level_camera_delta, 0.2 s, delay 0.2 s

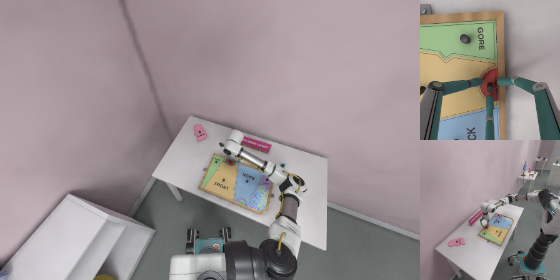R 140 1031 510, 1 100 0, 83 -1 56, 33, tips 0 -23 200, 20 11 199, -20 12 199. Base. Camera 1062, 0 83 56, 100 0 0

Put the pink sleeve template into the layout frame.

R500472500500500500501t500500500i500500500m500500500 B500500500
